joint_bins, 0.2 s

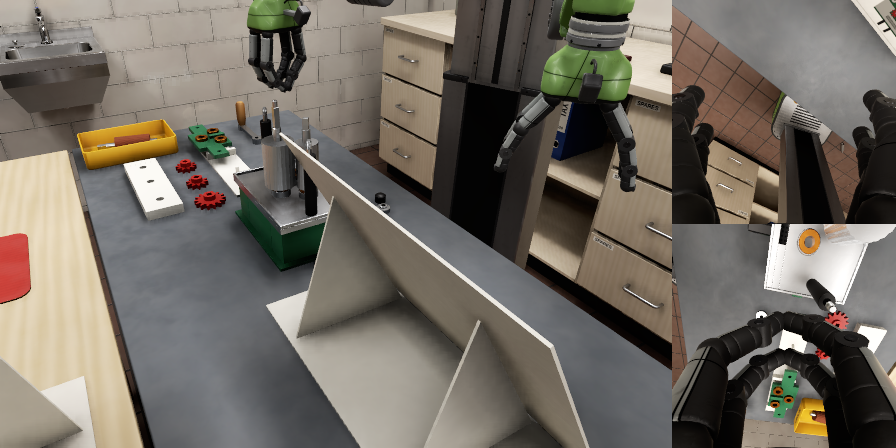R joints -4 -24 88 53 109 161 120, 468 -173 1089, 0 0 -100, 99 -13 0, 0, tips 19 -5 145, 18 4 146, -18 5 146, -18 -4 146. L joints 20 -19 79 56 110 159 -161, 456 336 1071, 0 0 -100, 32 -95 0, 126, tips 18 74 147, 18 -74 147, -18 -74 147, -18 74 147. Torso joints 843. Base. Camera 1090 504 1345, -64 -56 -52, -65 76 -1

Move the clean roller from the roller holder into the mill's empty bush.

128 123 132 131 127 129 127 0 128 128 128 128 128 128 128 128 128 128 128 128 129 123 132 130 128 129 126 255 128 128 128 128 128 128 128 128 128 128 128 128 128 119 129 126
